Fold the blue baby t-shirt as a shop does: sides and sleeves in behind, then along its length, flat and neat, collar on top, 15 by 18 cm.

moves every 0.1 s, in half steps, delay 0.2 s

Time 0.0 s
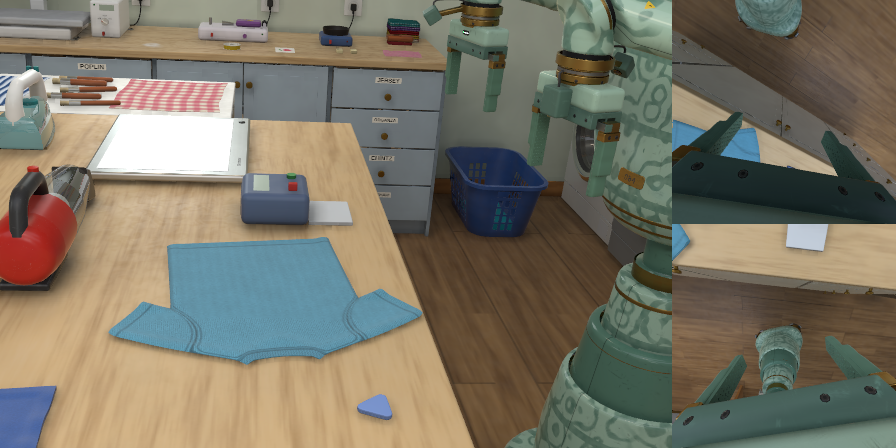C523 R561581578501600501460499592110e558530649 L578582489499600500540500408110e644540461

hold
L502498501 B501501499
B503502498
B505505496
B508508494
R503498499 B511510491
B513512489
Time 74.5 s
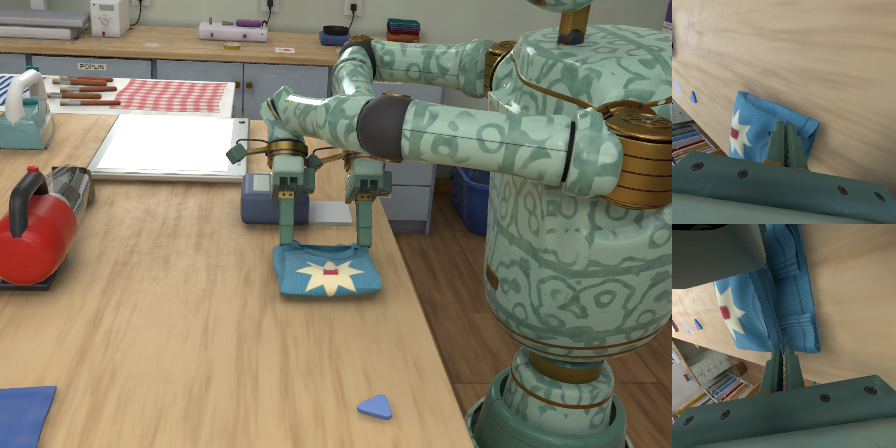C523 R518632534506581442492558581005e516577637 L487630530506582443492558581002e522572502

R502484498502500500500 L501484496502500500500
R500482498504500501500 L501482496504500501500
R500480498504500501500 L501478496504500501500
R502478498504500501500 L502476498504500501500
R502474498506500501500 L502476500504500501500
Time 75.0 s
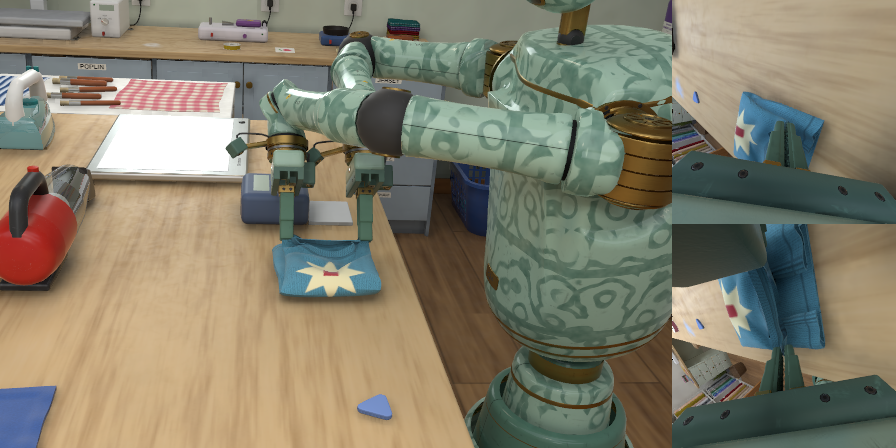C523 R518628533505583444492556582005e515574636 L487627530505583444492556582002e521569499

R502476500506500501500 L502476502506500501500
R501478504506500501500 L499478504506500499500
R501480508508500501500 L497480508506500499500
R498486512508500501500 L498486512506500501500
R500494516506500501500 L498494514508500501500
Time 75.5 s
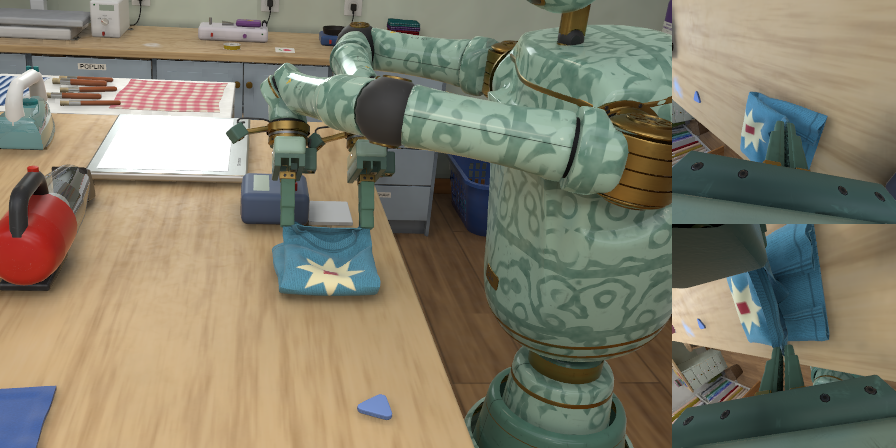C523 R518623534505585448492552585005e515568634 L486621530505585448492552585002e521565497

R500502518506500501500 L498502516506500501500
R500510518506500501500 L498510516504500501500
R500516514 L500516514504500503500
R501520510502500500500 L499520510
R501522506 L499522508502500500500
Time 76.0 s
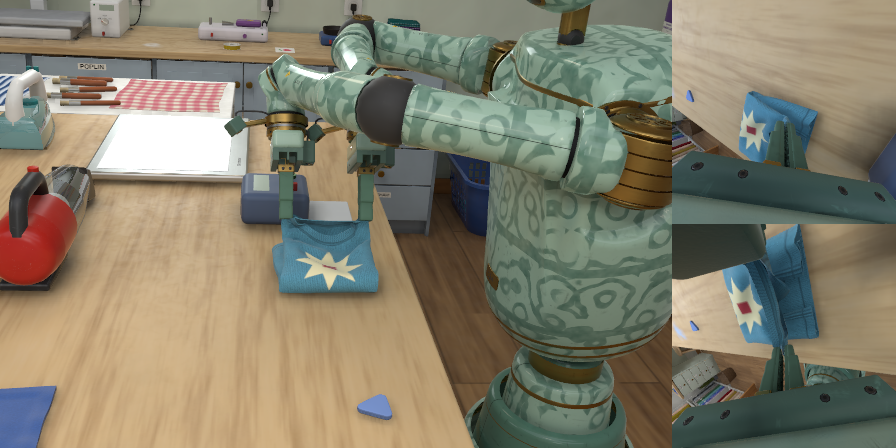C523 R518623538504588453491547588005e516567636 L486621534505588453492548588002e521566499

R499522504502500500500 L501520506
R499520504 L501518504
R502518502 L502518502
R502516502 L500516500
R500512500 L500512500
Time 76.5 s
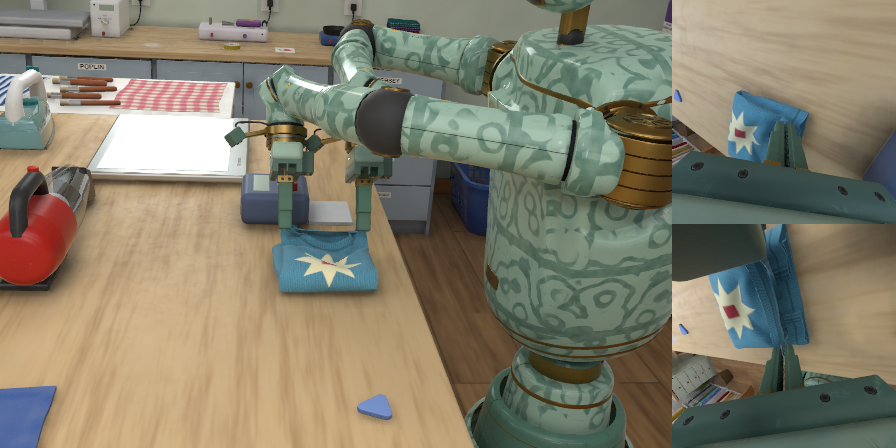C523 R518628539504589454491546588005e516570636 L486627536505589454491546588002e521571500

R500510500 L502510500
R502508500 L502508500
R502506500 L500506500
hold
hold
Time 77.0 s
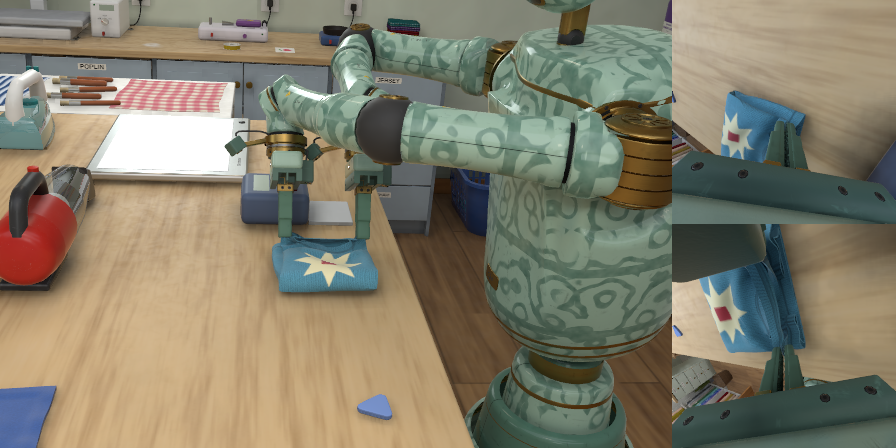C523 R518631540504589454491546588005e516572636 L486630536505589454491546588002e522573500

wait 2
R500500502 L502500502
R499500504500500500509 L501500504500500500512
R501500506 L501500506502500500500
R501500508502500500508 L501498508502500500508
R501500510504500501500 L501500508504500501500
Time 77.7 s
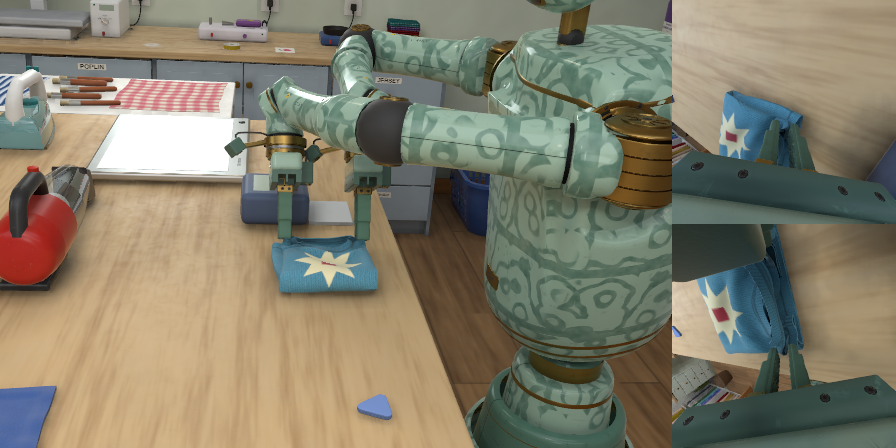C523 R518632540504589454491546588014e516572637 L485630537505589454491546588014e522573501

R501500510506500501500 L499502510506500501500
R500502512508500501500 L498502512508500501500
R498504514510500501500 L500502516510500501500
R498502518514500502500 L499502520514500502500
R499502520516500500500 L499502520516500502500
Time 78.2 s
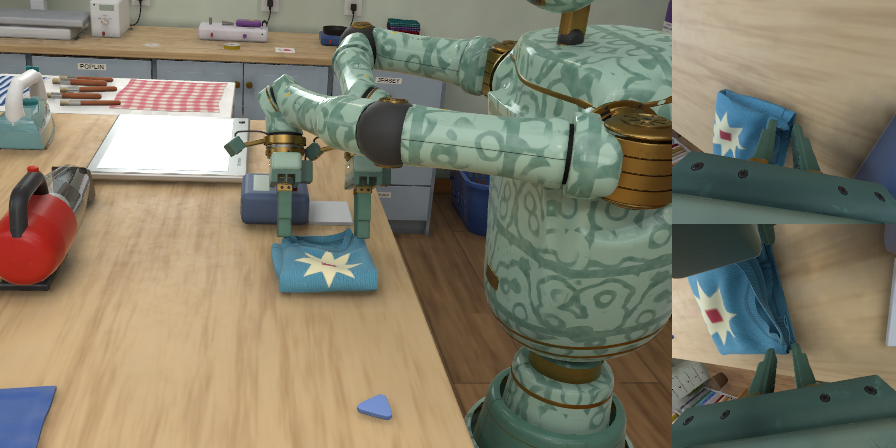C523 R517632544503591459491541591022e516570637 L485631540504591460491541591022e522574501

R499502522518500500500 L499502520518500502500
R499502522520500503500 L499502522518500502500
R499500522522500503500 L499500524520500503500
R499496522522500503500 L499498522522500503500
R499492520520500503500 L500492518522500503500
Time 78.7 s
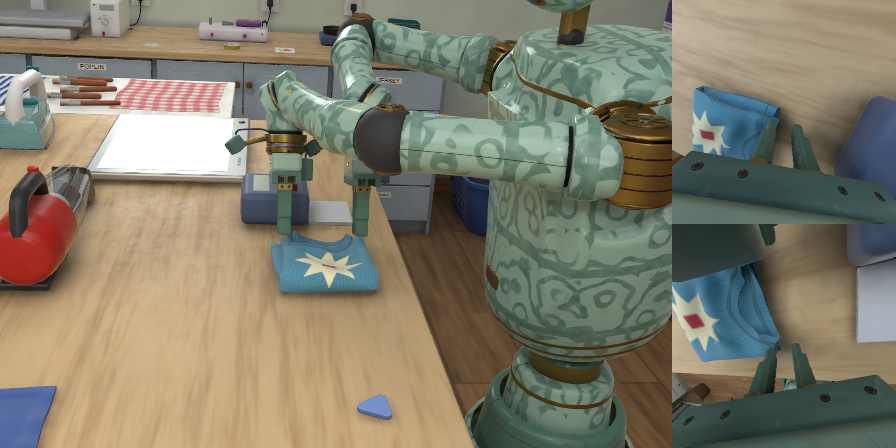C523 R517633549502597475491525596022e515565634 L485631545502597474490526596022e521576498

R500486516520500503500 L500486518522500501500
R500478514520500501500 L500478514520500501500
R499472510520500501500 L501472510520500503500
R501468504518500502500 L499468504518500502500
R502468498516500502500 L500466500514500502500
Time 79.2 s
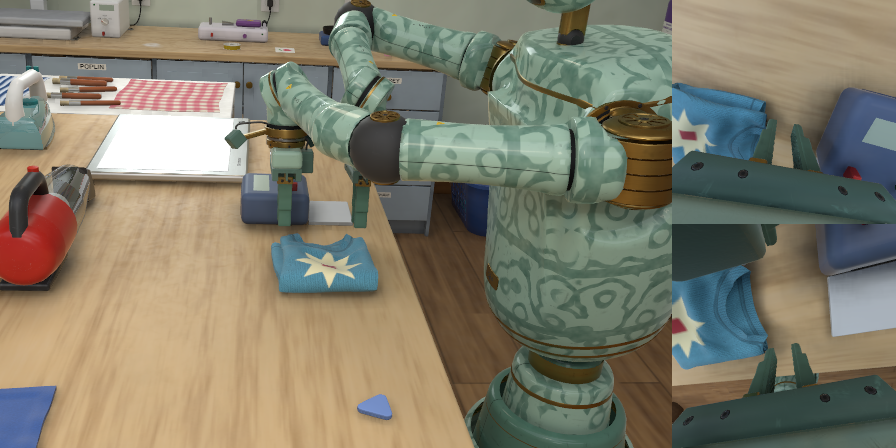C523 R516629553501600492490508599022e513557628 L484627549500600492490508599022e519576490

R503472496510500501500 L503472496508500499500
R501478496 L503478496504500501500
R502488498502500500500 L500488498502500500500
hold
L502498498
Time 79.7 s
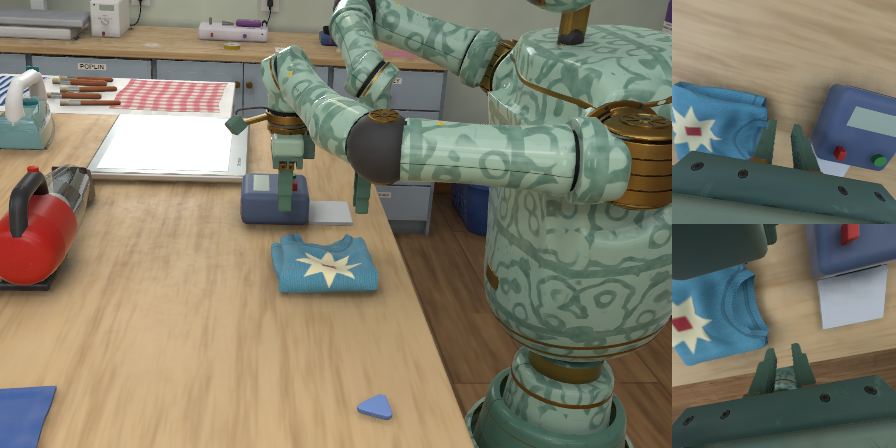C523 R517623553500600500490500600022e512551623 L484621549499600500490500599022e518574485

R500498500
hold
R500498498
R501500496 L500500498
R501498492 L501498494
R502496488 L504496488
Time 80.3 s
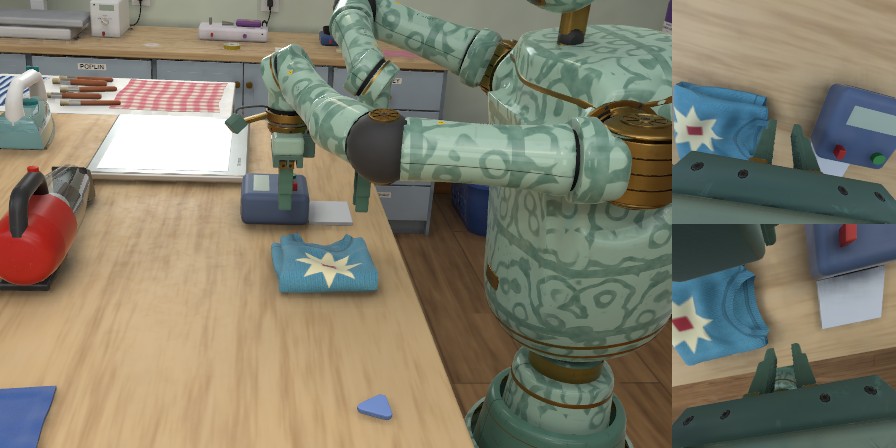C523 R516622553500600500490500600022e512551623 L484621549500600500490500599022e518574485

R502496482500500500540 L506496483500500500540
R501496476500500500540 L505496475500500500540
R502496470500500500540 L506496469500500500540e498508467
R501496462500500500527 L509496463500500500527
R502498456500500500540 L510498459500500500540
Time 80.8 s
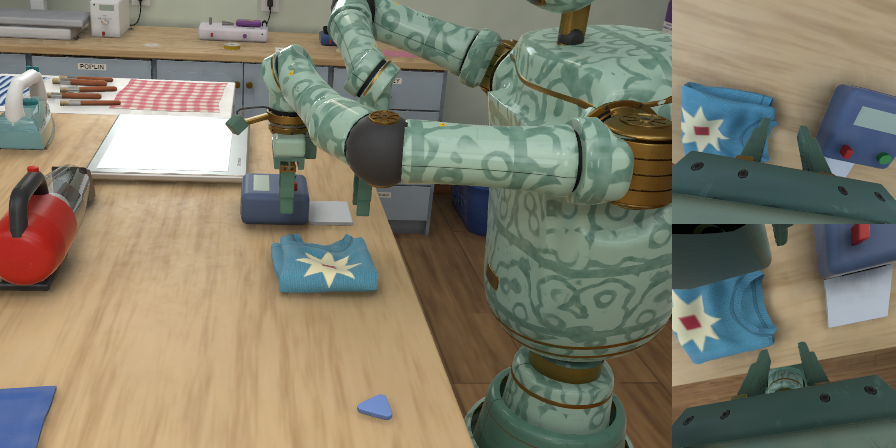C523 R516622548500600500490500600064e511550617 L485620545500600500490500599063e518574479

R501502450500500500528 L510502453500500498529
R501506448 L513508449
R501512448 L513512447
R500516452 L513514451
R501518464 L509518465
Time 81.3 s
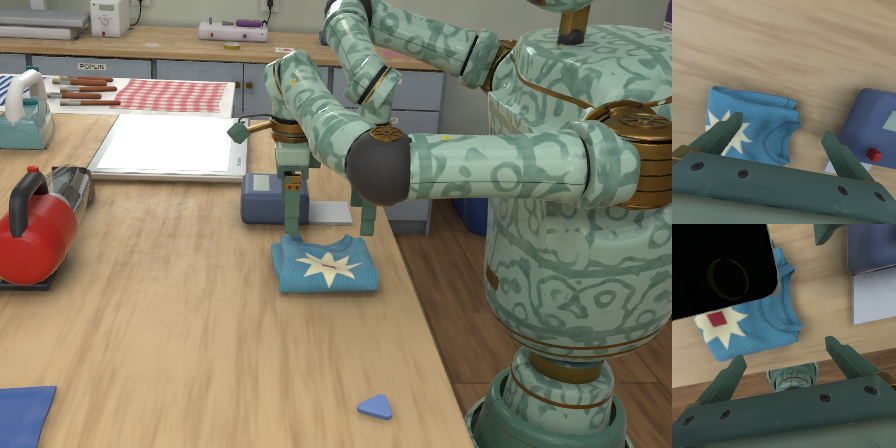C523 R516622536500600501490499600110e508552604 L487621533500600500490500599110e519576466

R501522476 L505522476
R502524486498500500500 L504522488
R503522494 L501524494
R502522498 L500524498
R502522500 L500522500
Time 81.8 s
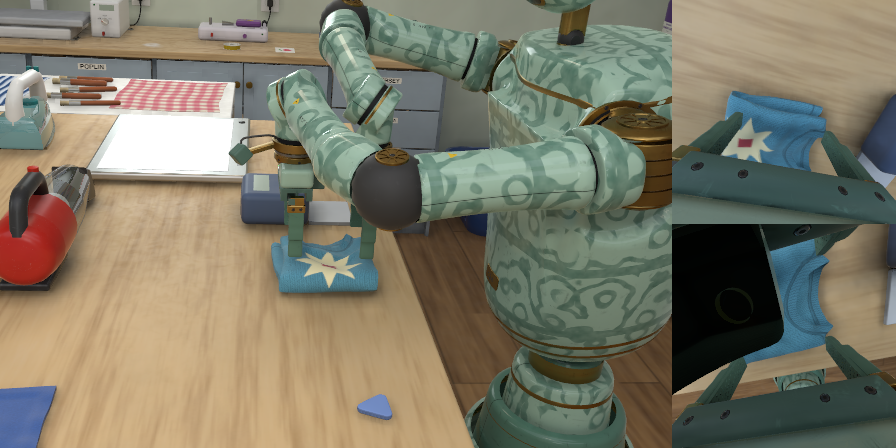C523 R516628529500600500490500600110e506555598 L489626525500600500490500599110e520580460

R500520500 L502520500
R500518502 L502518502
R500514502 L502516502
R502510502 L502514502
R502508500 L502510500
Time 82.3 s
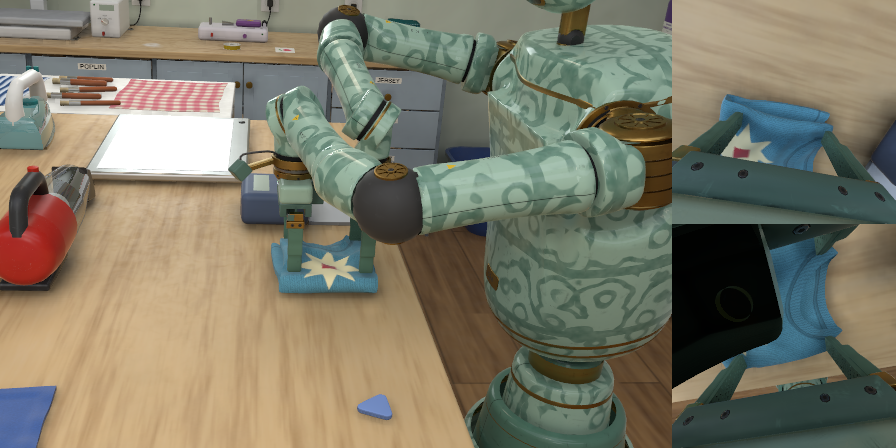C523 R516634529500600500490500600110e506559597 L489632525500600500490500599110e520584460

hold
R500502500 L500502500
hold
hold
hold
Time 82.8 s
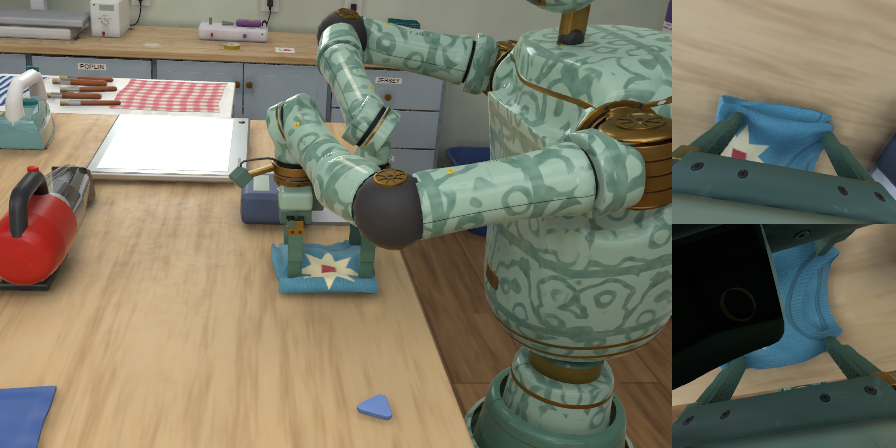C523 R516635529500600500490500600110e506559597 L489634526500600500490500599110e521585461

hold
R502498500 L502496500
R502494500 L502494500
R500488500 L500488500
R500484498 L500484500
R500478498 L500478500
R502472500 L502474500
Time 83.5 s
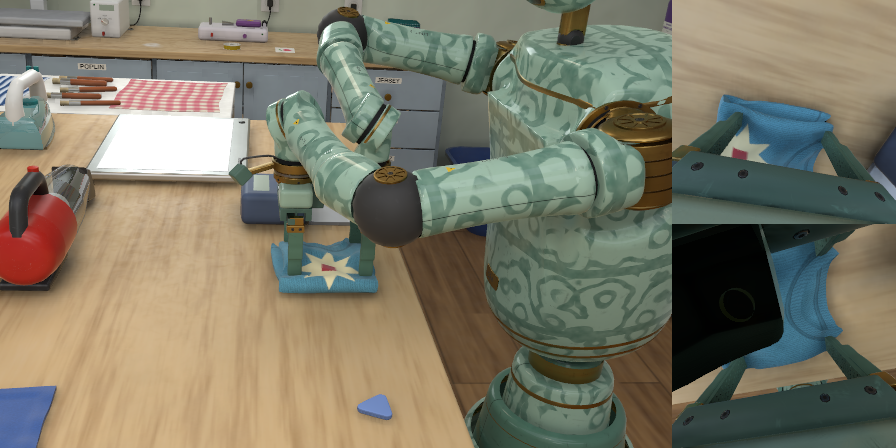C523 R516633529500600500490500600110e506558597 L489632526500600500490500599110e520584461

R502466502 L502466498
R501462504 L501462496
R501458508 L501456492
R502452514 L502452484
R500448526 L504446472
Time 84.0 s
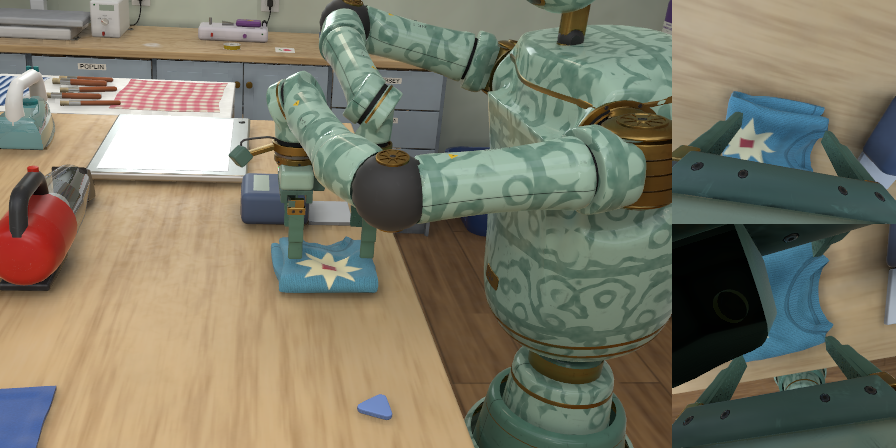C523 R516624530500600500490500600110e507553599 L489624525500600500490500599110e520577460

R499446536 L505446460
R499446550 L508446445
R498448562 L511448431
R496450572 L513452417
R493456580 L516456409
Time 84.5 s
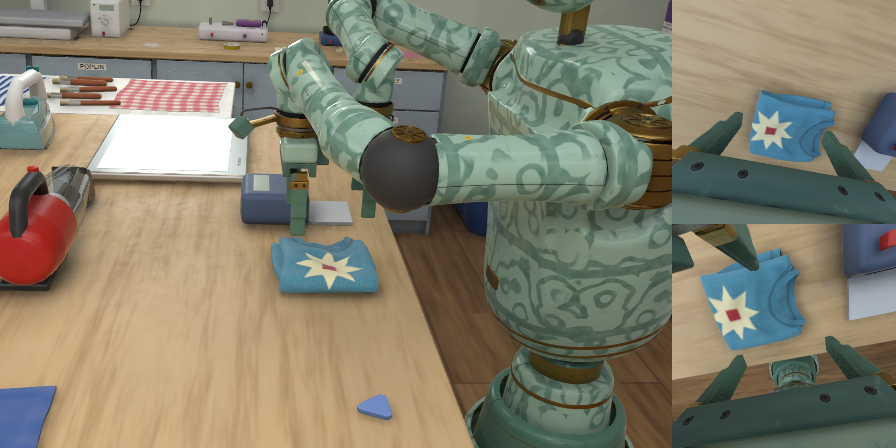C523 R516611540500600499490501600110e511545612 L490610513500600501490499599110e523568449

R493466580502500500500 L518464412
R493472580 L518470412
R494478574 L517480420
R493484566 L516484427
R494488556 L515488437
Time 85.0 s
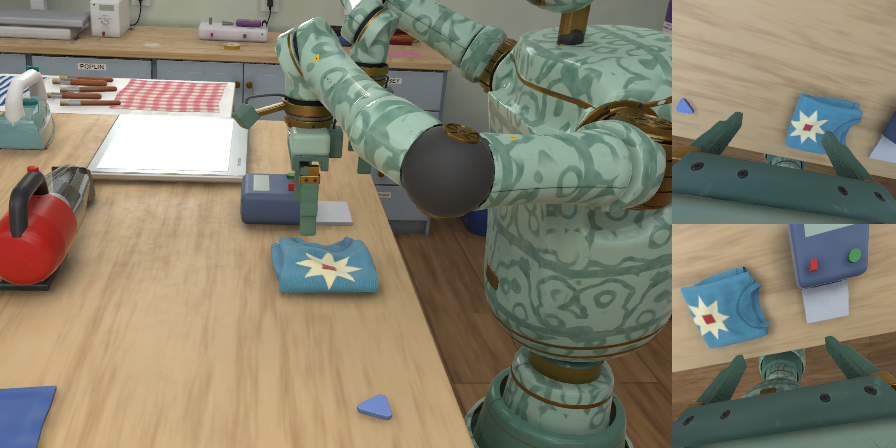C523 R514602560500600499490501600110e520541632 L494601491499600501490499599110e533563431

R496490548 L513490449e529502466
R497494534 L509494465e519504478
R497496522 L507496477e512502487
L504498488
hold
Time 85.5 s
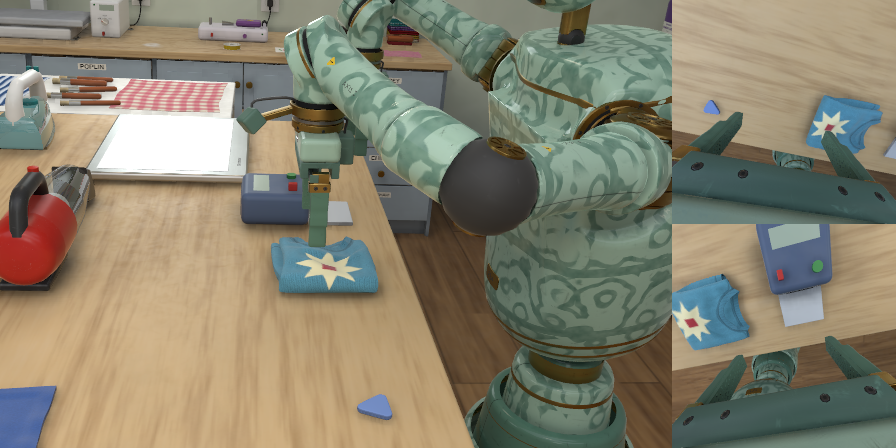C523 R513600571500600499490501600110e526542642 L497599479500600500490500599110e539563423

R502500500
hold
hold
hold
hold
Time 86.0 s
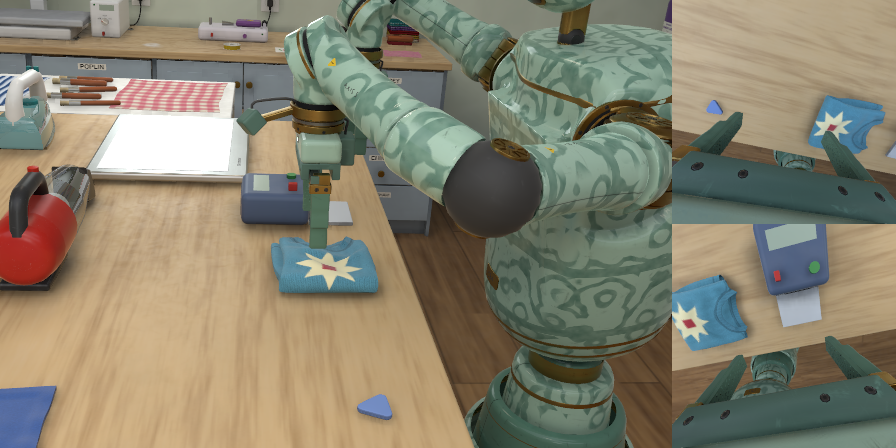C523 R513600571500600500490500600110e527542642 L497599478500600500490500599110e540563423

hold
hold
hold
hold
hold
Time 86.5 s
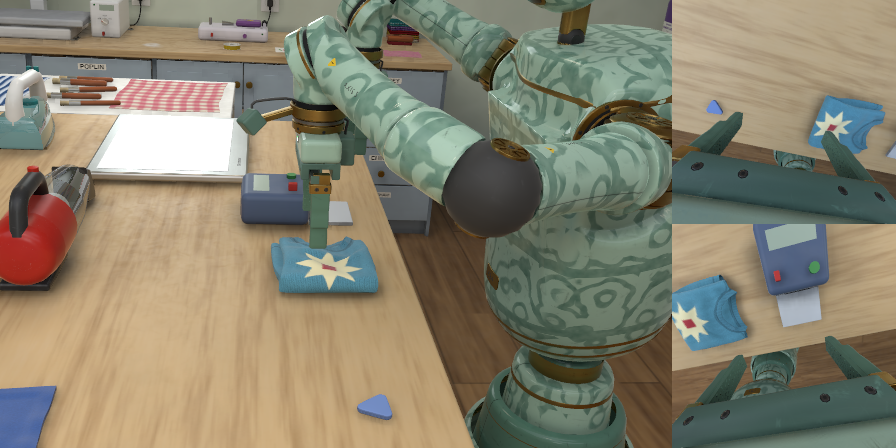C523 R513600571500600500490500600110e527542642 L497599478500600500490500599110e540563423

done
